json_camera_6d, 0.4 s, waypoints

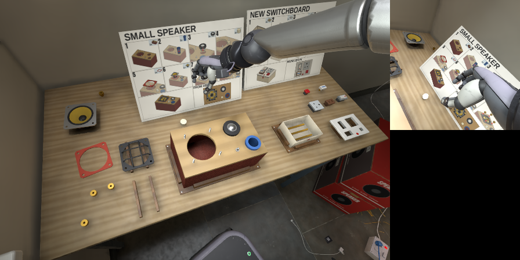R 15 -133 583, -29 63 72, -62 -70 36, 25, tips 12 13 104, 12 65 105, 5 36 62, -9 34 55. Base. Camera 630, 9 -52 -85
{"arm": {"position": [0.015, -0.133, 0.583], "rotation": [-0.730, 0.345, -0.590, -0.620, -0.698, 0.358], "gripper": 0.025, "thumb": [0.012, 0.013, 0.104], "index": [0.012, 0.065, 0.105], "middle": [0.005, 0.036, 0.062], "ring": [-0.009, 0.034, 0.055]}, "base": [0.000, 0.000, 0.000]}

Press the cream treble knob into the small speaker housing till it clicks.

{"arm": {"position": [0.021, -0.131, 0.578], "rotation": [-0.729, 0.345, -0.592, -0.619, -0.701, 0.355], "gripper": 0.026, "thumb": [0.012, 0.013, 0.104], "index": [0.012, 0.065, 0.105], "middle": [0.005, 0.037, 0.063], "ring": [-0.009, 0.034, 0.055]}, "base": [0.014, 0.006, 0.034]}
